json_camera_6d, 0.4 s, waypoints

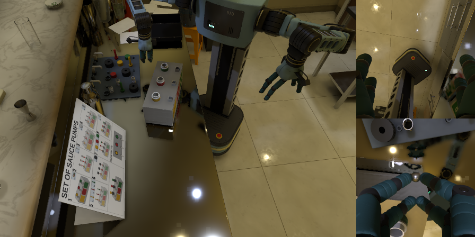R -161 -313 1287, 0 61 79, 4 -79 61, 10, tips 18 -12 131, 19 13 131, -19 8 129, -19 -7 130. L 382 -106 910, 0 60 80, -96 22 -16, 112, tips 19 66 131, 19 -66 131, -19 -66 131, -19 66 131. Base. Camera 1000, 0 -60 -80
{"right": {"position": [-0.161, -0.313, 1.287], "rotation": [-0.999, -0.027, 0.022, 0.035, -0.793, 0.608], "gripper": 0.010, "thumb": [0.018, -0.012, 0.131], "index": [0.019, 0.013, 0.131], "middle": [-0.019, 0.008, 0.129], "ring": [-0.019, -0.007, 0.130]}, "left": {"position": [0.382, -0.106, 0.910], "rotation": [0.269, 0.770, -0.579, -0.963, 0.217, -0.158], "gripper": 0.112, "thumb": [0.019, 0.066, 0.131], "index": [0.019, -0.066, 0.131], "middle": [-0.019, -0.066, 0.131], "ring": [-0.019, 0.066, 0.131]}, "base": [0.000, 0.000, 0.000]}

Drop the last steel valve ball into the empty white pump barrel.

{"right": {"position": [-0.094, -0.318, 1.225], "rotation": [-0.935, -0.283, 0.212, 0.354, -0.745, 0.565], "gripper": 0.000, "thumb": [0.018, -0.009, 0.130], "index": [0.019, 0.007, 0.129], "middle": [-0.019, 0.007, 0.129], "ring": [-0.019, -0.006, 0.129]}, "left": {"position": [0.382, -0.106, 0.910], "rotation": [0.269, 0.770, -0.578, -0.963, 0.217, -0.159], "gripper": 0.112, "thumb": [0.019, 0.066, 0.131], "index": [0.019, -0.066, 0.131], "middle": [-0.019, -0.066, 0.131], "ring": [-0.019, 0.066, 0.131]}, "base": [0.000, 0.000, 0.000]}
